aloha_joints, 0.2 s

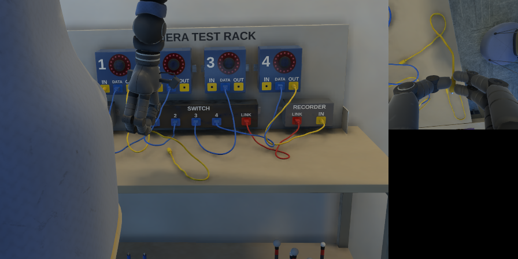R joints 104 49 -117 126 -64 -5 7, 621 -215 942, 8 12 -99, -92 38 -2, 3, tips 0 -15 159, 15 9 160, -15 13 161. Torso joints 755. Camera -500 -284 1294, 95 -5 -30, -6 -100 -3
[1.808, 0.854, -2.040, 2.198, -1.111, -0.085, 0.114, 0.02, 0.000, -0.015, 0.159, 0.015, 0.009, 0.160, -0.015, 0.013, 0.161, 0.755]

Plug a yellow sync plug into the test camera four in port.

[1.879, 0.980, -2.047, 2.299, -1.149, -0.106, 0.218, 0.00, 0.000, 0.002, 0.148, 0.015, -0.004, 0.152, -0.015, -0.003, 0.153, 0.753]
